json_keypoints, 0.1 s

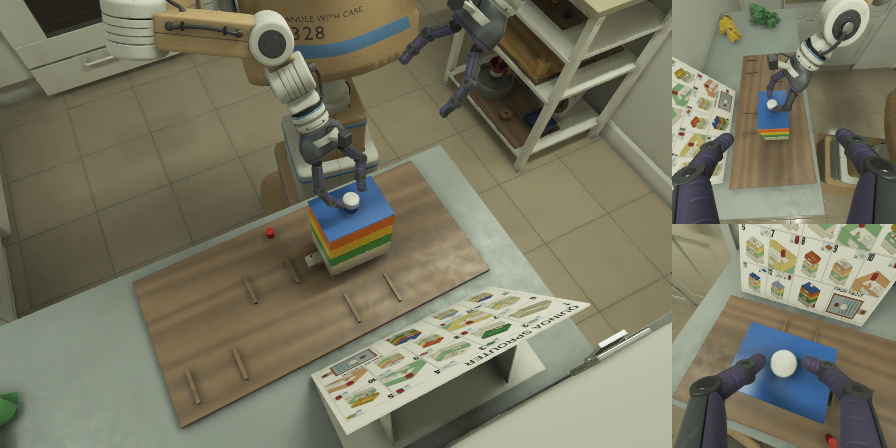R 486 -85 220, 54 28 -79, 45 -89 0, 38, tips 0 -27 146, 0 27 147. L 427 61 403, 11 -65 -75, -99 -16 0, 112, tips 0 65 146, 0 -64 147. Base. Camera 960 -238 988, -47 13 -87, 27 96 -1
{"right": {"points": [420.6, -118.2, 314.6, 472.8, -59.1, 219.6, 498.9, -110.5, 219.5], "thumb": [0.0, -27.5, 146.2], "index": [0.0, 26.8, 146.8]}, "left": {"points": [413.8, 139.5, 493.2, 361.6, 50.7, 402.8, 492.1, 72.0, 403.3], "thumb": [0.0, 65.0, 146.3], "index": [0.0, -63.8, 146.7]}, "base": [0.0, 0.0, 0.000]}

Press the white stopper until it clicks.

{"right": {"points": [420.8, -118.6, 319.3, 472.9, -59.6, 224.3, 499.0, -111.1, 224.2], "thumb": [0.0, -27.6, 146.5], "index": [0.0, 27.1, 146.9]}, "left": {"points": [413.9, 139.5, 493.2, 361.7, 50.8, 402.8, 492.2, 72.1, 403.2], "index": [0.0, -63.9, 146.6]}, "base": [0.1, 0.2, 0.000]}
